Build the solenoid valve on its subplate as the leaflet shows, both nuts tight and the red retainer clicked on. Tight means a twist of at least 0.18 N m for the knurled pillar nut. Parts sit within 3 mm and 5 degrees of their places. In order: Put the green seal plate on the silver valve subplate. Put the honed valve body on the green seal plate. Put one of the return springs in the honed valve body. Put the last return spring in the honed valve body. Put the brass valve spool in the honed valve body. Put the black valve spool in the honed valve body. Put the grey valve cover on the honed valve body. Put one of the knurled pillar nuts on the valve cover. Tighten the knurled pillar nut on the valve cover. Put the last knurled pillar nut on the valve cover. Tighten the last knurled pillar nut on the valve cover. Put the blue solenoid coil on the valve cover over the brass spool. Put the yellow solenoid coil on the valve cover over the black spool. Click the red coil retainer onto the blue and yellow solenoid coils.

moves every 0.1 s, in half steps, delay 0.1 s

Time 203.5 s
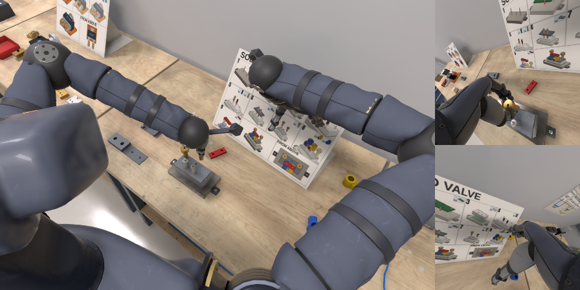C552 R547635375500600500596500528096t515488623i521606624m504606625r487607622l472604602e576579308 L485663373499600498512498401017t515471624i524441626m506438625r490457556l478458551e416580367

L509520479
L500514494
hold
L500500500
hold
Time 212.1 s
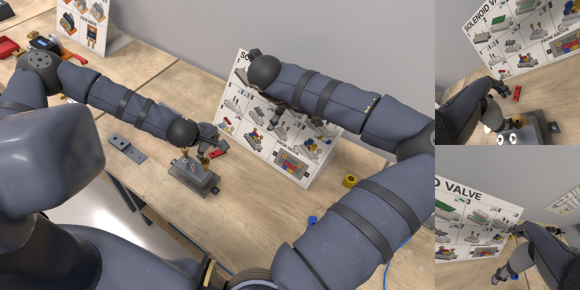C552 R546635375500600500596500528096t515488623i521606624m504606625r487607622l472604602e576579308 L490670378499600500461499408046t504485623i524424626m507423625r490460566l479461560e408587369

L518500475t515495501
L508502468t514503502
L496504470t510508502
L485504477t505511502
L479502489t500512501
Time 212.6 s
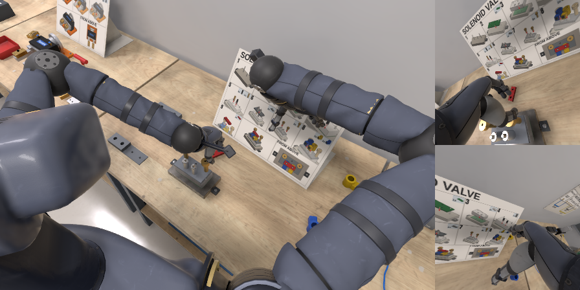C552 R547635375500600500596500528096t515488623i521606624m504606625r487607622l472604602e576579308 L493669373500600499461499408036t523474624i524424626m507423625r490460566l479461560e411587369

L478502497t497509501
L480500507t495507500e486492499
L483500515t494504500
L489500519t492501500
L494500524t491497500
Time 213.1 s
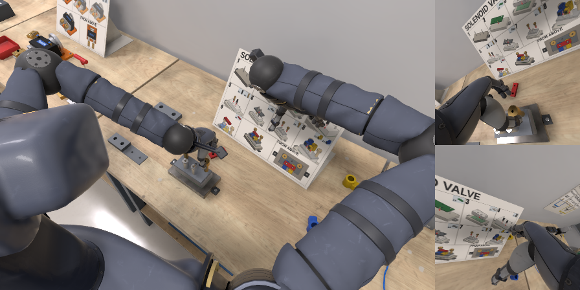C552 R547635375500600500596500528096t515488623i521606624m504606625r487607622l472604602e576579308 L488670374500600499461499408053t523491625i524424626m507423625r490460566l479461560e407586369

L502500524t490492500
L513500521t492488499
L521500513t497486499
L526500506t503485499
L526498494t508486500
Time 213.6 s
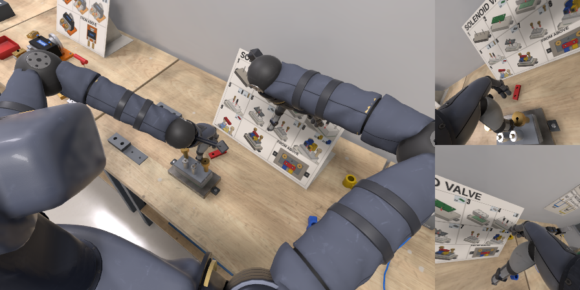C552 R547635375500600500596500528096t515488623i521606624m504606625r487607622l472604602e576579308 L489670378499600499461499408050t504488623i524424626m507423625r490460566l479461560e407587369

L523498484t512490501
L516500475t513496501
L508502472t512504502
L496504474t509509502
L485504477t505513502e496496500
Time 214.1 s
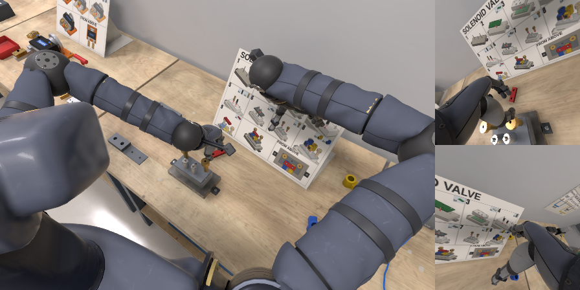C552 R547635375500600500596500528096t515488623i521606624m504606625r487607622l472604602e576579308 L493669375500600500461499408032t518470623i524424626m507423625r490460566l479461560e411587369

L479504487t501515502e492494499
L476502494t496515502
L478502505t494512501
L481502515t493507500
L489500519t492501499
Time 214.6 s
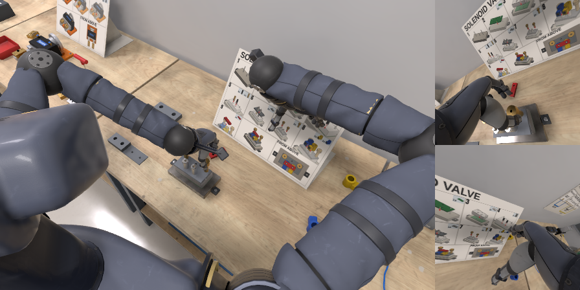C552 R547635375500600500596500528096t515488623i521606624m504606625r487607622l472604602e576579308 L488670373500600499461499408051t521489625i524424626m507423625r490460566l479461560e408586369

L497500520t493497499
L501500514t494493500
L502500506t498492500
Lt500490500
Lt502490500
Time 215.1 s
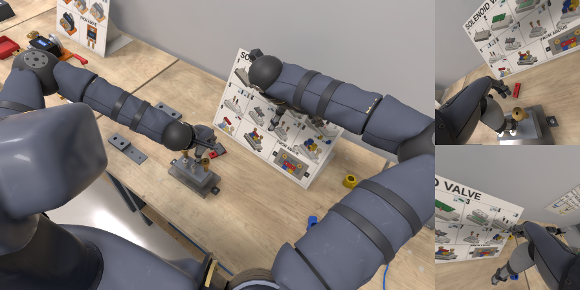C552 R547635375500600500596500528096t515488623i521606624m504606625r487607622l472604602e576579308 L487670376499600499461499408052t511490624i524424626m507423625r490460566l479461560e406586369

Lt503490500
L506500504t504490500
L513498509t505491499
L521498509
L526500504t507493500
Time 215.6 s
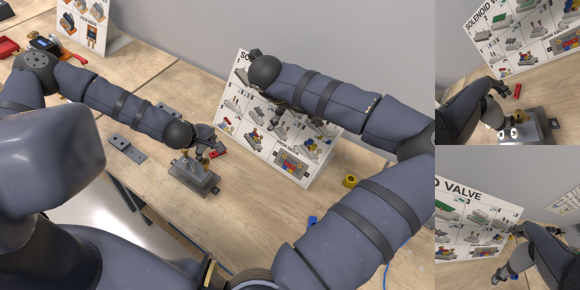C552 R547635375500600500596500528096t515488623i521606624m504606625r487607622l472604602e576579308 L488670378499600500461499408045t510483624i524424626m507423625r490460566l479461560e406587369

L526500494t509496500
L523502484t509500501
L518502477t509504501e520498497
L508502472t506508501e516496497
L498502472t503510501
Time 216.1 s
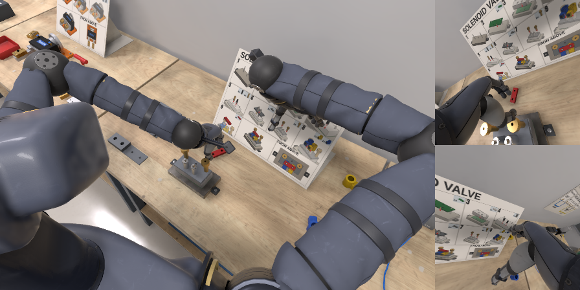C552 R547635375500600500596500528096t515488623i521606624m504606625r487607622l472604602e576579308 L493670376500600499461499408035t519473623i524424626m507423625r490460566l479461560e411587369

L489502477t500512501
L481502485t497512501
L476502492t495510501
L478500501t493505501
L481500509t493501500
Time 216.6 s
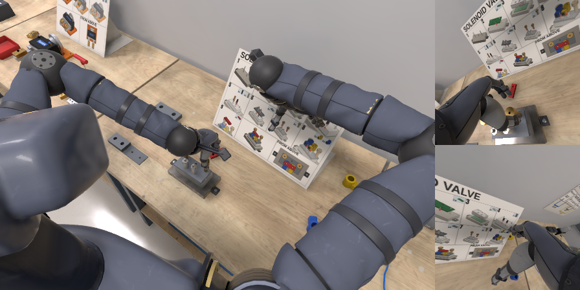C552 R547635375500600500596500528096t515488623i521606624m504606625r487607622l472604602e576579308 L489670372500600499461499408050t520488625i524424626m507423625r490460566l479461560e410587369

L489500515t494498500
L497500520t496496500
L503500522t498494500
L511500519t501492500
L517500513t502490500e514498499
